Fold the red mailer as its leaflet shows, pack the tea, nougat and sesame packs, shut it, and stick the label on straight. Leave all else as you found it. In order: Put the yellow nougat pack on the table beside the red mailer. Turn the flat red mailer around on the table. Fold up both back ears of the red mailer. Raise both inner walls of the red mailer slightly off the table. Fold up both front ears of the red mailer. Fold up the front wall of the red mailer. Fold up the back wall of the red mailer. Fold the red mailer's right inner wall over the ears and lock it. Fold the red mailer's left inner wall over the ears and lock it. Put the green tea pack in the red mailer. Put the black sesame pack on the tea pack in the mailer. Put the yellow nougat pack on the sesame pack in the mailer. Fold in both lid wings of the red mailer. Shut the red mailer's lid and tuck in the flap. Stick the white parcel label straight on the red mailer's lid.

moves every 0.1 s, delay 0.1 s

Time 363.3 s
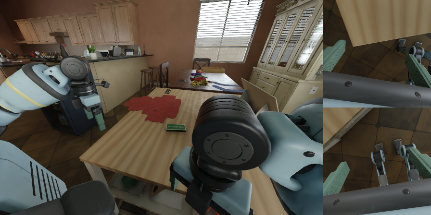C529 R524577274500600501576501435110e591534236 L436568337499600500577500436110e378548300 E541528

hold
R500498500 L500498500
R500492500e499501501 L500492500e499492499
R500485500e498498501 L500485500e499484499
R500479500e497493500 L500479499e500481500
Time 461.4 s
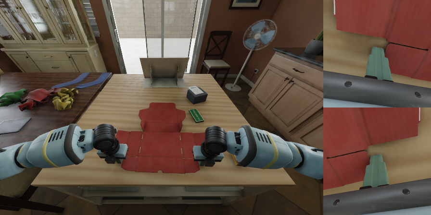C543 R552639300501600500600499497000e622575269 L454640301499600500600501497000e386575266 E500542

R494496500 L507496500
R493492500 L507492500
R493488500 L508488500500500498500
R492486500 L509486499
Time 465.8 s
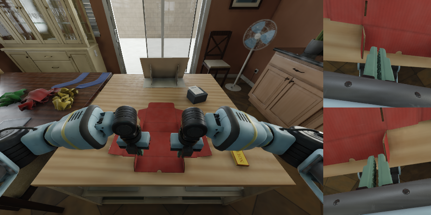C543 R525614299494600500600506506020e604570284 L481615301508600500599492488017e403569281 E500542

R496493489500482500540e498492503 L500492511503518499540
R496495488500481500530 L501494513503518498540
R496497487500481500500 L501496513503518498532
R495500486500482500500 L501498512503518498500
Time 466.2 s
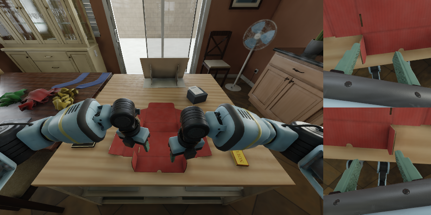C543 R523612293494600499594506533065e603568285 L481613306510599502592491461075e402567282 E500542

R495500487500482500500 L501498513503518498500
R495501488500482499500 L501499513503518498500
R494502488500482499500 L502499513503518498500
R493503488500482500500 L502500513503517498500
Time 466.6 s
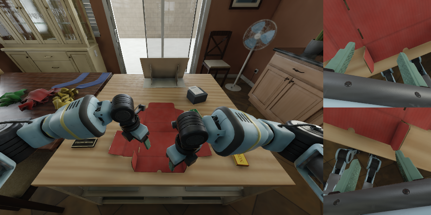C543 R521613288496600498582505558065e600568286 L482612312514599503577491437078e403566282 E500542

R494504489500482500500 L501501513503517498500
R493506489500481500500 L502501513503518498500
R492507490500482500500 L502501513503518498500
R493507490500482500500 L502502512503518498500e501497502
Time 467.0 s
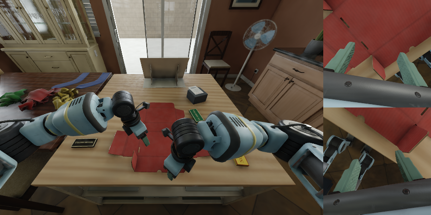C543 R518615284497600497565504576065e598569287 L483613317517598503560492421078e403566283 E500542

R492507491500482500500 L502503512504518498500e501497502
R492508492500482500500 L502504512503518498500
R492509493500482500500e490499503 L503504512503518498500
R492509493500481500500 L503505512503518498500
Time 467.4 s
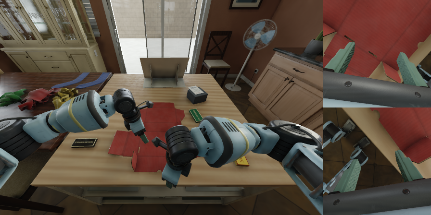C543 R514618279498600496539504592065e592570289 L484614323521598502533494406078e405565284 E500542

R493509493500481500500 L503506511503518498500
R492509493500482500500 L503506510503518498500
R492510494500482500500 L503506511503518498500
R493509495500484500500 L502506510503516498500
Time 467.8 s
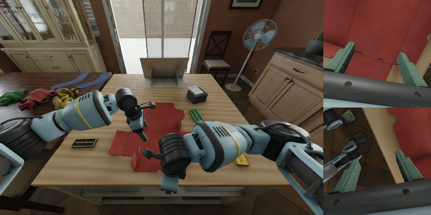C543 R511622277499600496515504599065e589571289 L485616327524597500510497401078e407566284 E500542

R496506496500490500500 L501504506502511498500
L501501502501504499500
hold
R500500500500500500500
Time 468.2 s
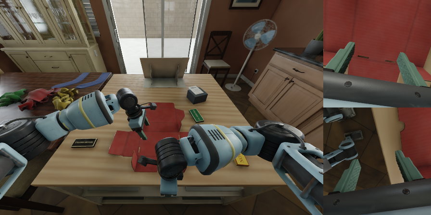C543 R510624275500600496503504600065e587571290 L485618329526597499497500400078e408567285 E500542

R500501500 L500502500
R499506501 L501512500
R499513501 L502523500
R500519501 L503531500500499500500
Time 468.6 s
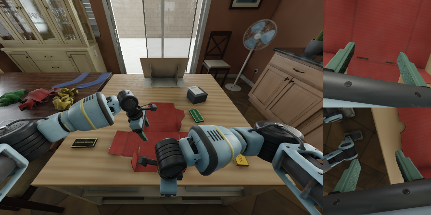C543 R510627276500600496503504600065e586573289 L486623329526597499497500400078e409569284 E500542

R500521501500499500500 L503534500e504513497
R500519501 L502528500
R499515500 L501520500
R499510500 L501515499
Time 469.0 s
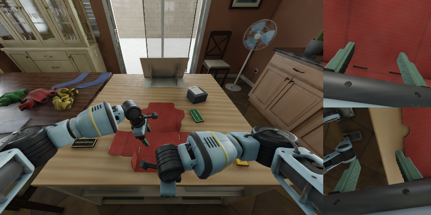C543 R510635276500600496502504600065e586577288 L487635329526597499498500400078e411574283 E500542

R500507500 L501513500501499500500
R500507501 L500511499
R500507501 L500512497
R500506500 L499512496
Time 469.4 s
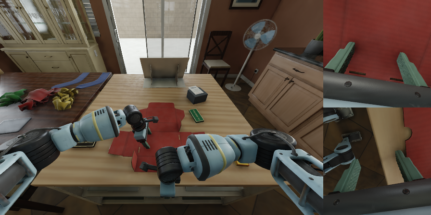C543 R509638276500600497502503600065e586578287 L487639329526597500498501400078e411577283 E500542

R500506500 L498515494
R500504501 L498516494
R500503501
hold
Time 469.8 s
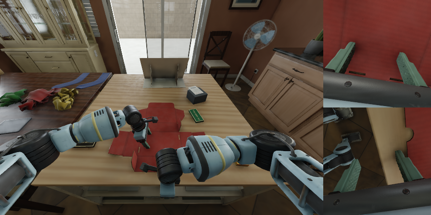C543 R509639277500600497502503600065e586579287 L487639329527596500498501400077e411577283 E500542

R500503501499500499500
hold
hold
R500502505
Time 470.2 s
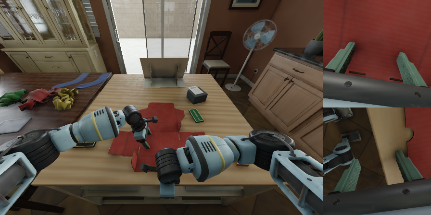C543 R509639277500600497502503600065e586579287 L487639329527596500498501400077e411577283 E500542

R500501508
R500501511
R500501510
R500501510 L498516494
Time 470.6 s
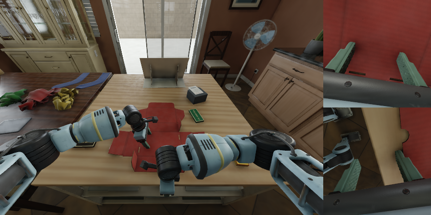C543 R509639279500600496501504600064e586578287 L487639329527596500498501400077e411577283 E500542

R500501509
R500498509
R500494509
R500490509e500490504
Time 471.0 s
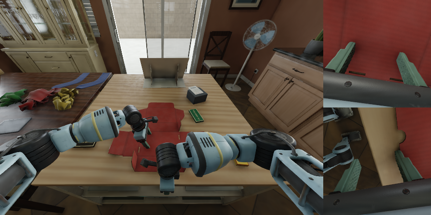C543 R510638280501600495502505600063e586578288 L487639329527596500499501400077e411577283 E500542

R499488508
R499487509
R499485510
R499484512
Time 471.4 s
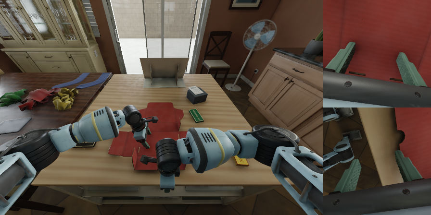C543 R510634281501600494502505600064e586575289 L487639329527596500499501400077e411577283 E500542

R499484514
R499485515
R499486514502500501540
R499486503
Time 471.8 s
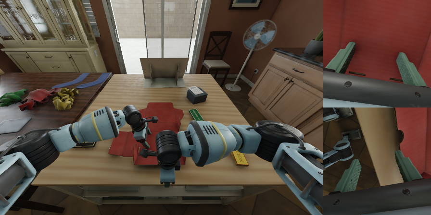C543 R510627285501600495502505600064e587571290 L487639329527596500499501400077e411577283 E500542

R499485494502500500500
R499487500
R499491515501500500500
R501497526501500500500
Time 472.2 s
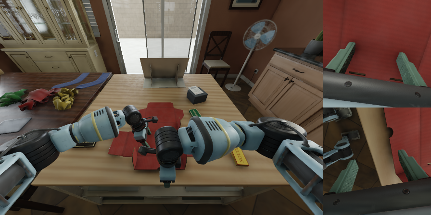C543 R509622285501600497502503600082e586569291 L487639329527596500499501400077e411577283 E500542

R501503531502500500500
R501506531503500500500
R500509529503500500500
R500517521503500500500
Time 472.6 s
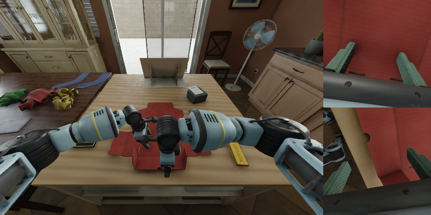C543 R510623297501600500502500600103e587567291 L487639329527596500499501400077e411577283 E500542

R500525511503500500500e499507498
R500528504503500500500
R500526502503500500500
R500517505
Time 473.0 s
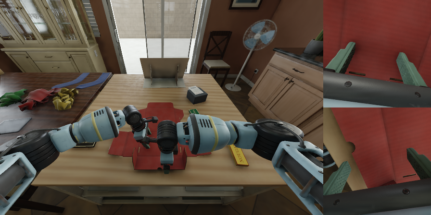C543 R510635302501600505502495600103e586572290 L487639329527596500499501400077e411577283 E500542

R500506509
R500498511
R500493510
R500488512499500500500
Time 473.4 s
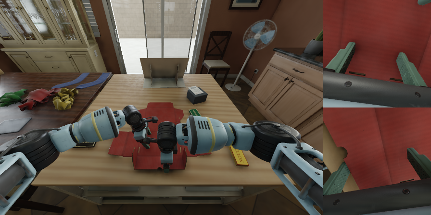C543 R510635305501600504501496600104e585572290 L487639329527596500499501400077e411577283 E500542

R501485516498500500500
R501487519498501500500
R501492521498501500500
R501501522499501500500
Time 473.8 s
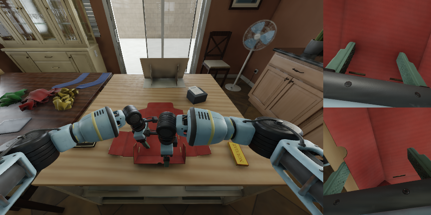C543 R509629309501600498500502600105e584569292 L487639330527596500499501400077e411577283 E500542

R502510524500501500500
R501515521500501500500
R502516519500501500500
R501516514
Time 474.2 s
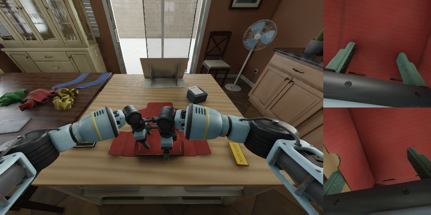C543 R510633317500600496501504600104e581570292 L487639329527596500499501400077e411577283 E500542

R501516510
R501516505
R501515501
R501514498e500504499
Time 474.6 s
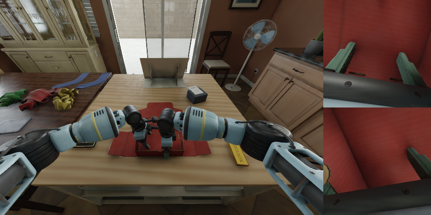C543 R510638319500600497501503600103e580572291 L487639329527596500499501400077e411577283 E500542

R502518495e501505499
hold
R503517495
hold
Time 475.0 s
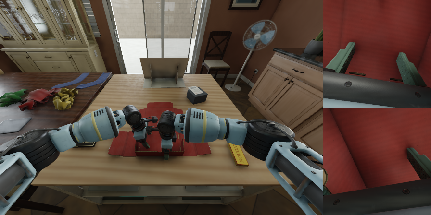C543 R510638319500600502501498600104e582572291 L487639329527596500499501400077e411577283 E500542

hold
hold
L499505497
L499492500499500502523
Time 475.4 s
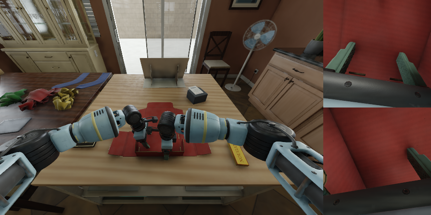C543 R510639319499600503501497600104e582572291 L486639329526597500499500400078e411577283 E500542

L498474506500500504500e502482508
L496458514501501507500e507471513
L492457519500501510500
L488464525499500512500
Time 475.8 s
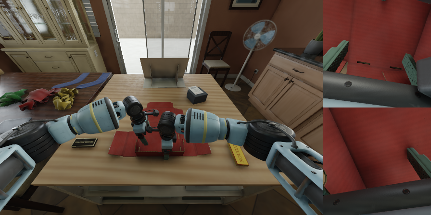C543 R510639319499600503501497600104e582572291 L484624333517599500498500400100e414567288 E500542

L482480533499500512500
L478494539499500511500
L480502536500500508500
L484503529
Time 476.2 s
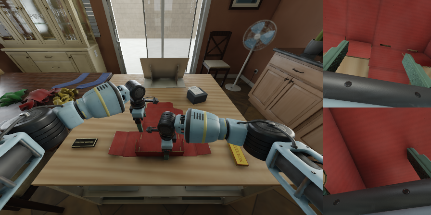C543 R510639319500600503501497600104e582572291 L476619348501600498499498400100e423561292 E500542

L491503516500500502500
hold
hold
L500502501
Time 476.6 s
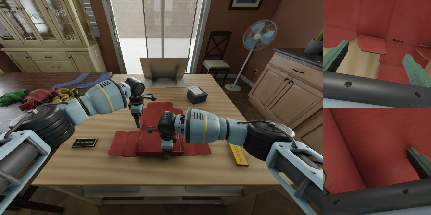C543 R510639319500600503501497600104e582572291 L474619351499600498499498400100e426560293 E500542

hold
hold
L500503502
L500504503
hold
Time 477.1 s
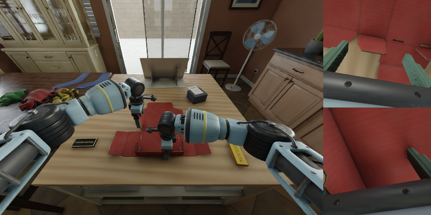C543 R510639319500600503501497600104e582572291 L474620352499600498499498400100e426561293 E500542

hold
L499512502
L498523502
L497526501
